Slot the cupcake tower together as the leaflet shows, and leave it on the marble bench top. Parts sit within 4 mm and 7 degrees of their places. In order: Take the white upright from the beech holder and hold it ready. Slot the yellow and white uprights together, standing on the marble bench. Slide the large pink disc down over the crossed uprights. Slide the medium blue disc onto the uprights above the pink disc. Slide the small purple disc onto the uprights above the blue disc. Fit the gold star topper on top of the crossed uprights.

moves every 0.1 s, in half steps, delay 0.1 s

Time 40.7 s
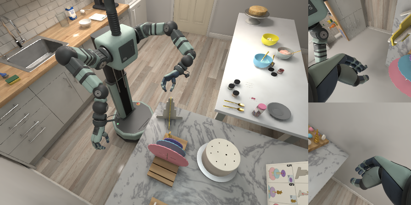C552 R432685328520597487450499414022t512522604i517556606m503556605r490557602e397602400 L517667403487539409596481478019t513477605i518445605m504445605r489444602e523623497

R469486472470540476500
R471486471470540478500
R471486471470540478500
R473486473472538477500
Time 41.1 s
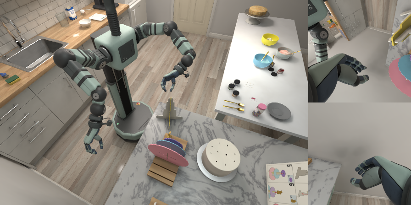C552 R426682320528587459425493434022t512522604i517556606m503556605r490557602e396604398 L517667403487539409596481478019t513477605i518445605m504445605r489444602e523623497

R483490484481524485500
R493494498493510496500
hold
hold
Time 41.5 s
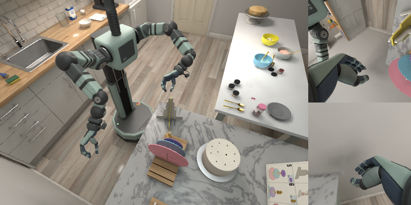C552 R422680315528577443414494450022t512522604i517556606m503556605r490557602e397606396 L517667403487539409596481478019t513477605i518445605m504445605r489444602e523623497

hold
hold
R501498502
L501500504
R501498504
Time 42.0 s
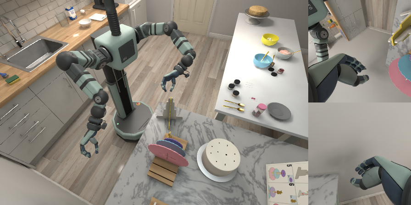C552 R422680315527577443414494450022t512522604i517556606m503556605r490557602e398606396 L517667403487539409596481478019t513477605i518445605m504445605r489444602e523623497

hold
L497498505
hold
B499499503
B495495511
